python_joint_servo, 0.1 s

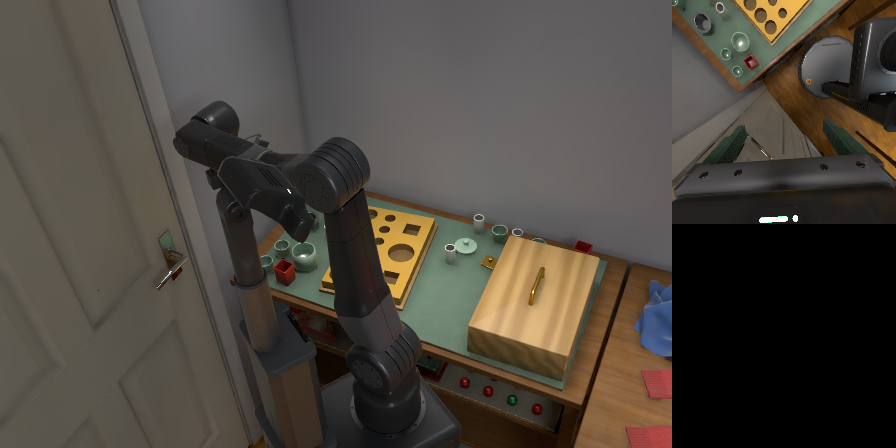R joints -113 18 73 0 89 113, -52 435 437, 0 0 -100, 0 -100 0, 110. Torso joints 493. Base. Camera -374 -778 1445, 31 68 -66, 87 -49 -9
arm.servo_j([-1.967, 0.311, 1.277, 0.000, 1.555, 1.967])
arm.gripper.move(0.110)
torso.move(0.493)
base.move(0.000, 0.000, 0.000)

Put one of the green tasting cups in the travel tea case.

arm.servo_j([-1.953, 0.332, 1.286, -0.001, 1.526, 1.962])
arm.gripper.move(0.070)
